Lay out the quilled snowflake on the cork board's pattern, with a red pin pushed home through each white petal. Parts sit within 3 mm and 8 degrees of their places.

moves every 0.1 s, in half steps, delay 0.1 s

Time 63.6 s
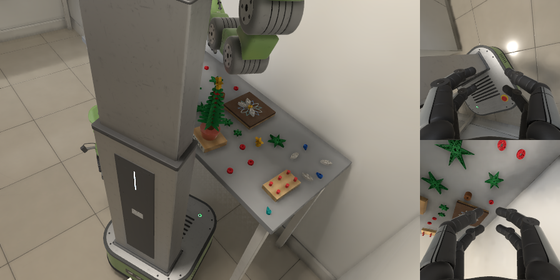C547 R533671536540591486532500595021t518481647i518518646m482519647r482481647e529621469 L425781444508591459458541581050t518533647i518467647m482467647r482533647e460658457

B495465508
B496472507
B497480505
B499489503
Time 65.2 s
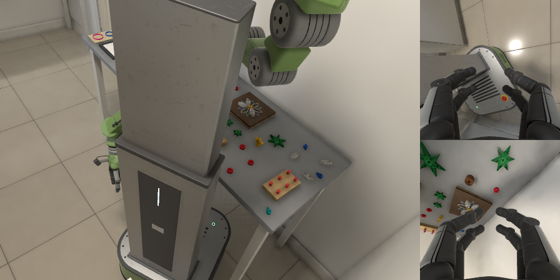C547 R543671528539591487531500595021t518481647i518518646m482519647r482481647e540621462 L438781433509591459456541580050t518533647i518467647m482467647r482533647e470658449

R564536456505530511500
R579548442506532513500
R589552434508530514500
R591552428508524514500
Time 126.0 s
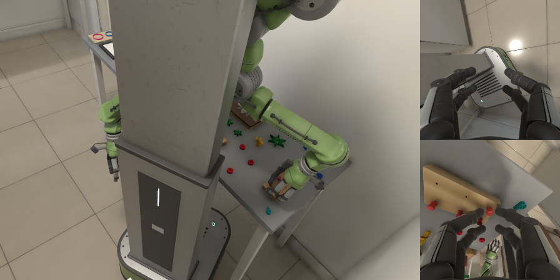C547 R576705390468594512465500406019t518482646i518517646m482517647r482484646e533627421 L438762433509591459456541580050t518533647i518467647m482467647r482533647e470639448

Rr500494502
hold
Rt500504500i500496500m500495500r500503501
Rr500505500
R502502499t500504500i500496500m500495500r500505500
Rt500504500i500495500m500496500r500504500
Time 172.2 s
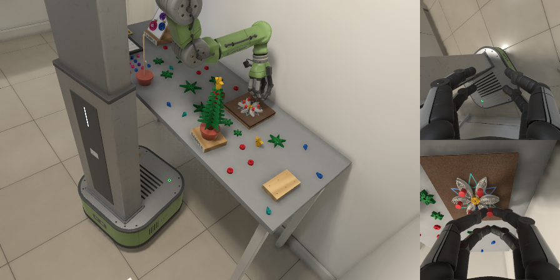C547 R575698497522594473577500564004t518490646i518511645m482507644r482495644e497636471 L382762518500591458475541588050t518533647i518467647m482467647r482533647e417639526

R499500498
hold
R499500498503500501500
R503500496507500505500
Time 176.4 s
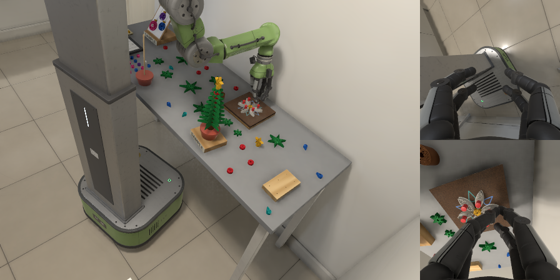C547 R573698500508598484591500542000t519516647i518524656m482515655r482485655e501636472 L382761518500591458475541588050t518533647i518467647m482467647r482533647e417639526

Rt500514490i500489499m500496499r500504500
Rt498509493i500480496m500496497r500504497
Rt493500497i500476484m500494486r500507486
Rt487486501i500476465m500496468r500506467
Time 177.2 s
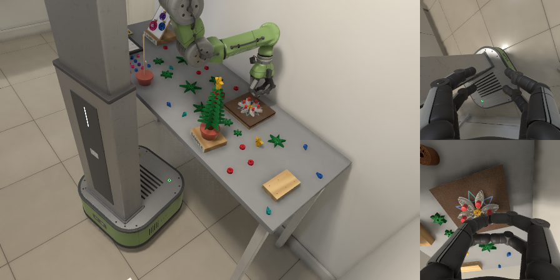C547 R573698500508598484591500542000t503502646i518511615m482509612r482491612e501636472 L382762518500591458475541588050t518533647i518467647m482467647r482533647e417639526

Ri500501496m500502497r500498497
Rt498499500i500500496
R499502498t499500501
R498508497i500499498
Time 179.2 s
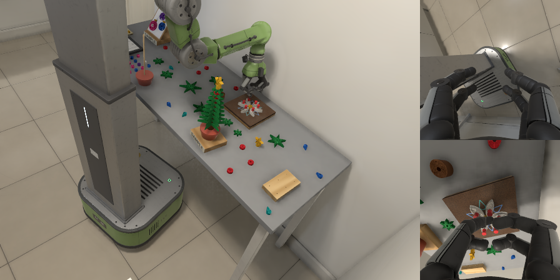C547 R565699502508598484591500542000t501500647i518511608m482511608r482489608e496636470 L382762518500591458475541588050t518533647i518467647m482467647r482533647e417639526

R498528497
R498522497
hold
Rt500496502
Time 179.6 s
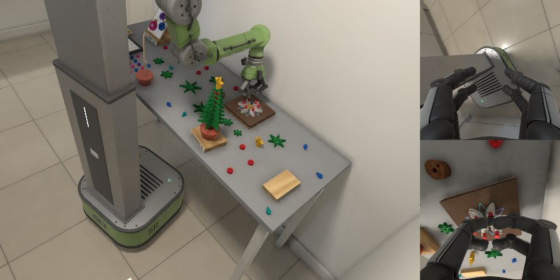C547 R565702502508598484591499542000t500503645i518511608m482511608r482489608e496637470 L382762518500591458475541588050t518533647i518467647m482467647r482533647e417639526

Rt500495503
R499506498t500494503
R499492498t500493503
R495478496t501493503
R487478489t501497501
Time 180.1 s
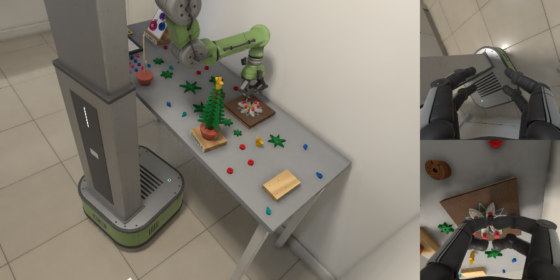C547 R565702502508598484591500542000t500500647i518511608m482511608r482489608e496637470 L382762518500591458475541588050t518533647i518467647m482467647r482533647e417639526

R478488480t500502499
R473496476
R474498478
R483502486t500501500
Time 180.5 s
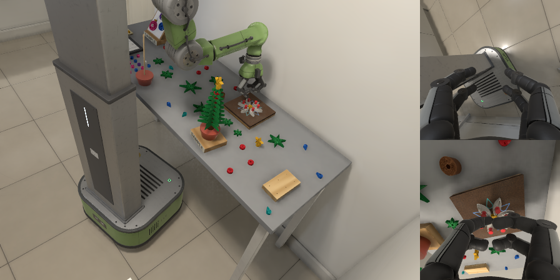C547 R560699498508598484591500542000t500499647i518511608m482511608r482489608e490636466 L382762518500591458475541588050t518533647i518467647m482467647r482533647e417639526

R494508494t500501500
R499520498
R496528497
R495520498
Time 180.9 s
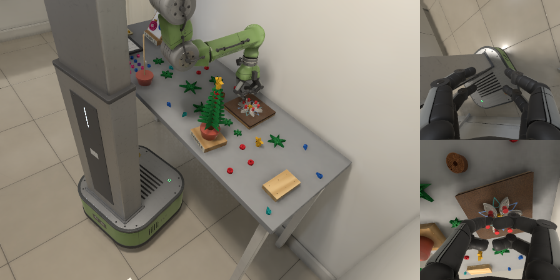C547 R559701497508598484591500542000t500500647i518511608m482511608r482489608e489637465 L382762518500591458475541588050t518533647i518467647m482467647r482533647e417639526

hold
Rt501496502
R499508498
R499506498t501494503
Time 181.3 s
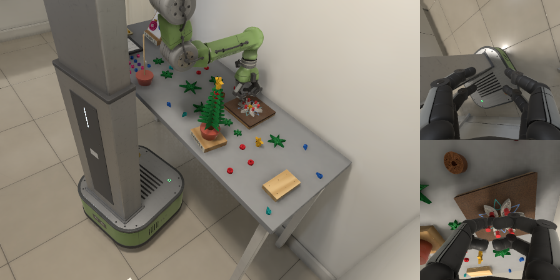C547 R558702497508598484591499542000t500504645i518511608m482511608r482489608e489637465 L382762518500591458475541588050t518533647i518467647m482467647r482533647e417639526

R499492498
R498476497t500493504
R504476486t500497502
R508488473t500501499
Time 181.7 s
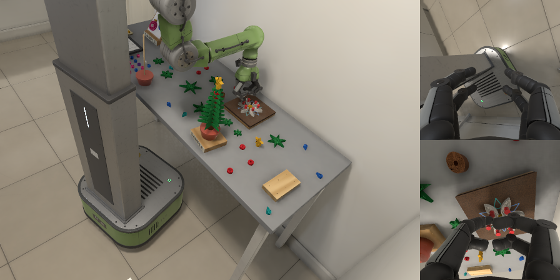C547 R558700497508598484591500542000t501498648i518511608m482511608r482489608e489637465 L382762518500591458475541588050t518533647i518467647m482467647r482533647e417639526

R507498464t500503498
R507500467
R505502481
R503506494
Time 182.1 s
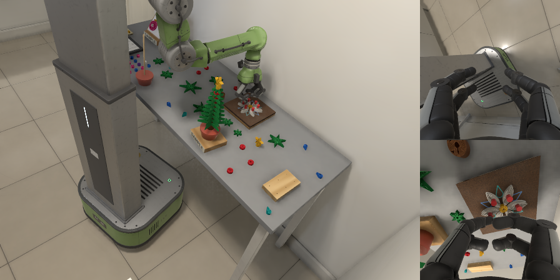C547 R560699490508598484591500542000t500499647i518511608m482511608r482489608e487636464 L382762518500591458475541588050t518533647i518467647m482467647r482533647e417639526

R498518497
R494528497
R495520498
hold
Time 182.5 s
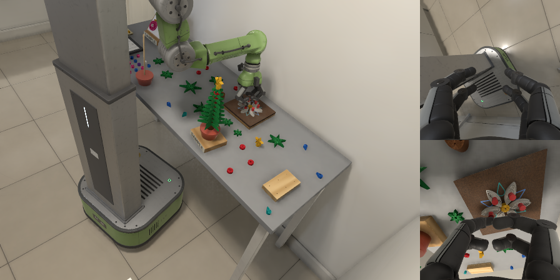C547 R560702489508598484591500542000t500502645i518511608m482511608r482489608e487637464 L382762518500591458475541588050t518533647i518467647m482467647r482533647e417639526

Rt500497502
hold
Rt500496503
R499492498t500495503
R501478497
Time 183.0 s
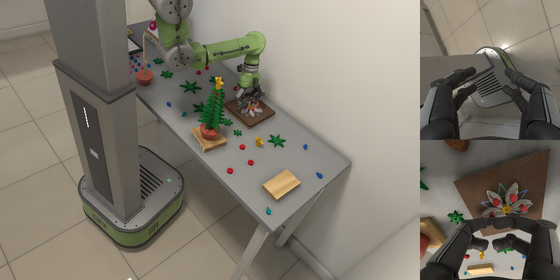C547 R560702489508598484591499542000t500503645i518511608m482511608r482489608e486637464 L382762518500591458475541588050t518533647i518467647m482467647r482533647e417639526

R516478496
R530488492t500501499
R537496488
R535498489t500502499
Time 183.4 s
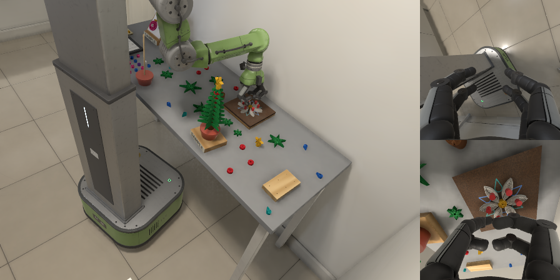C547 R564699488508598484591500542000t500499647i518511608m482511608r482489608e490636466 L382762518500591458475541588050t518533647i518467647m482467647r482533647e417639526

R522502495
R505508497
R496520497
R495526498
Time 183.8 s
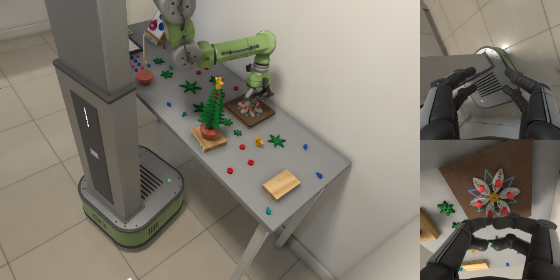C547 R568700487507598484591500542000t500500647i518511608m482511608r482489608e492637467 L382761518500591458475541588050t518533647i518467647m482467647r482533647e417639526

R495518498
R497512499
Rt501497501
Rt501496502
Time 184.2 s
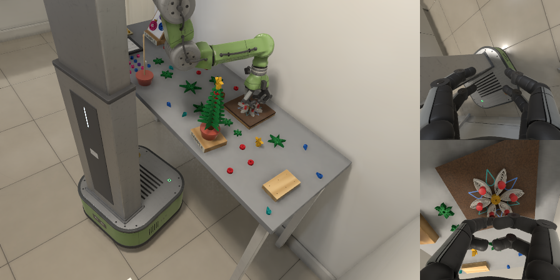C547 R567702486508598484591499542000t500503645i518511608m482511608r482489608e492637467 L382762518500591458475541588050t518533647i518467647m482467647r482533647e417639526

R499506498
R497492499
R500478500t501496503
R513478511t500498501
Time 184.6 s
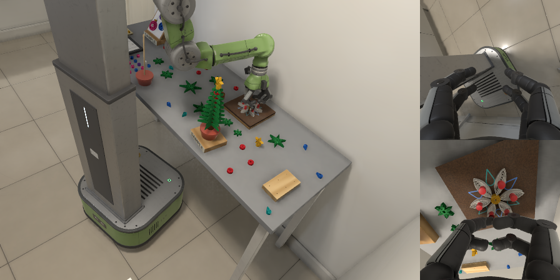C547 R567702486508598484591500542000t500500647i518511608m482511608r482489608e491637467 L382762518500591458475541588050t518533647i518467647m482467647r482533647e417639526

R525486520t500501500
R530494525t499502499
R529500523
R517504514
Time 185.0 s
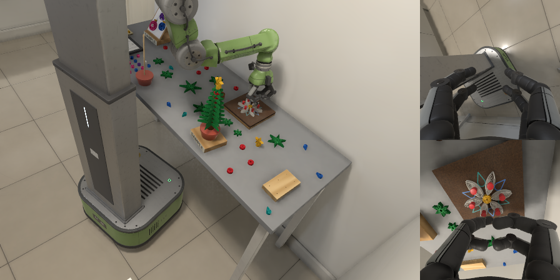C547 R572699490508598484591500542000t500499647i518511608m482511608r482489608e496636469 L382762518500591458475541588050t518533647i518467647m482467647r482533647e417639526

R505506504
R497516499
R495526496
R494522497
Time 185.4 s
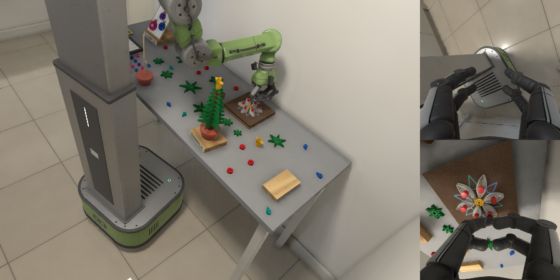C547 R574701492508598484591500542000t500502646i518511608m482511608r482489608e499636470 L382761518500591458475541588050t518533647i518467647m482467647r482533647e417639526

R494518497
Rt500494503
Rt500493504
Rt501491504
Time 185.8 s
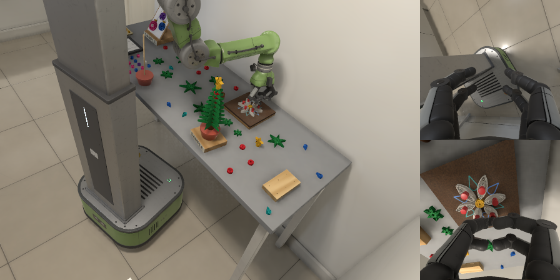C547 R574702492509598484591499542000t500506644i518511608m482511608r482489608e499636470 L381762518500591458475541588050t518533647i518467647m482467647r482533647e417639526

R495516496t501491504
R493514495t501492504
Rt501492504
Rt501491505
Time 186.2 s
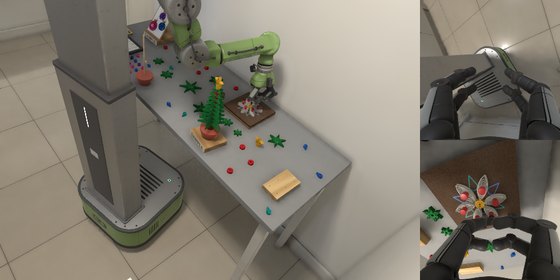C547 R573702492509598484591499542000t500503645i518511608m482511608r482489608e498637470 L382762518500591458475541588050t518533647i518467647m482467647r482533647e417639526

R495512496t501490505
Rt501489505
Rt501488505
R495510496t501488506
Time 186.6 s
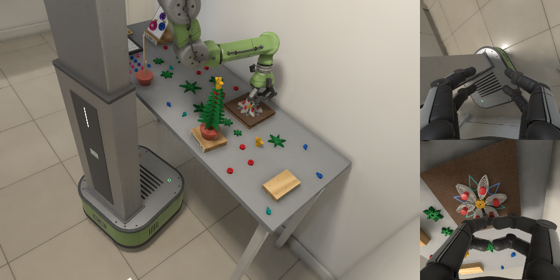C547 R573702491509598484591499542000t500503645i518511608m482511608r482489608e498637469 L382762518500591458475541588050t518533647i518467647m482467647r482533647e417639526

R494500497t501488506
R493488495t501488506
R491472489t501490504
R490458483t500503498
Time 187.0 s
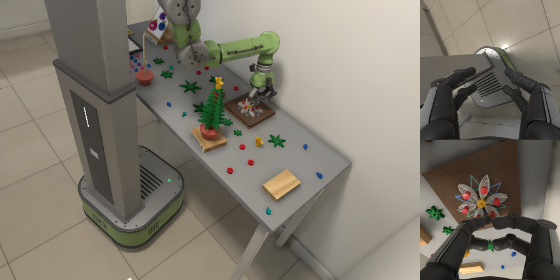C547 R572700491508598484591500542004t501492651i518511608m482511608r482489608e497636469 L382762518500591458475541588050t518533647i518467647m482467647r482533647e417639526

R487462480t499508496
R488476482t499508497
R493488488
Rt500502499
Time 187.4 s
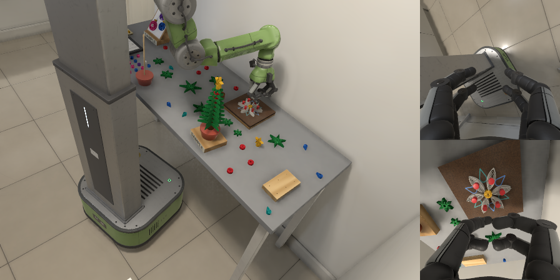C547 R570694487508598484591499542000t500498648i518511608m482511608r482489608e494636468 L382761518500591458475541588050t518533647i518467647m482467647r482533647e417639526

hold
hold
hold
Rm500500501r500500501
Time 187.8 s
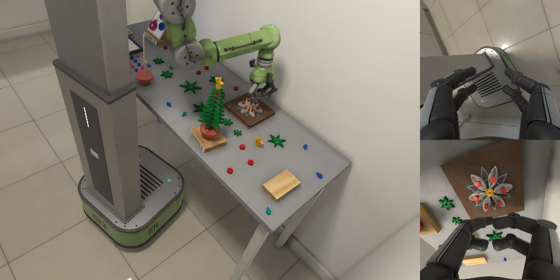C547 R570694487508598484591500542000t500500647i518511608m482511608r482489608e494636468 L382761518500591458475541588050t518533647i518467647m482467647r482533647e417639526

Rt502489504i500503511m500503511r500497511
Rt507467508i500520531m500520531r500480531
Rt513445504i500546537m500546537r500454537
Rt515443497i500555525m500555525r500445525
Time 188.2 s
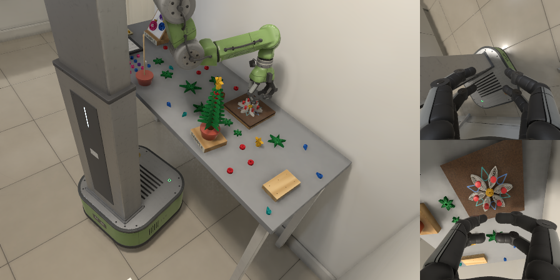C547 R570694487508598484591500542027t505478653i518522631m482522630r482479631e494636468 L382761518500591458475541588050t518533647i518467647m482467647r482533647e417639526

Rt510459493i500539509m500539509r500460509
Rt506478494i500522499m500522499r500478499
hold
hold
